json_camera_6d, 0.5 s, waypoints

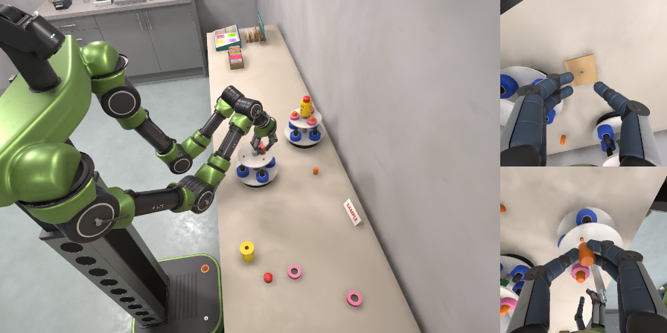R 56 -70 1215, -2 67 75, -92 29 -28, 10, tips 0 -13 143, 12 13 145, -12 15 145. L -27 -180 1415, 8 68 73, 35 -71 61, 30, tips 0 24 145, 12 -23 147, -12 -23 147. Base. Camera 1044, -7 -68 -73
{"right": {"position": [0.056, -0.070, 1.215], "rotation": [0.398, 0.690, -0.605, -0.917, 0.287, -0.277], "gripper": 0.010, "thumb": [0.000, -0.013, 0.143], "index": [0.012, 0.013, 0.145], "middle": [-0.012, 0.015, 0.145]}, "left": {"position": [-0.027, -0.180, 1.415], "rotation": [-0.933, -0.211, 0.291, 0.351, -0.706, 0.615], "gripper": 0.030, "thumb": [0.000, 0.024, 0.145], "index": [0.012, -0.023, 0.147], "middle": [-0.012, -0.023, 0.147]}, "base": [0.000, 0.000, 0.000]}

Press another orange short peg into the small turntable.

{"right": {"position": [0.062, -0.056, 1.234], "rotation": [0.398, 0.690, -0.605, -0.917, 0.286, -0.277], "gripper": 0.000, "thumb": [0.000, 0.016, 0.127], "index": [0.012, -0.015, 0.129], "middle": [-0.012, -0.017, 0.128]}, "left": {"position": [-0.027, -0.180, 1.416], "rotation": [-0.933, -0.210, 0.291, 0.351, -0.706, 0.615], "gripper": 0.030, "thumb": [0.000, 0.025, 0.145], "index": [0.012, -0.023, 0.147], "middle": [-0.012, -0.023, 0.147]}, "base": [0.000, 0.000, 0.000]}
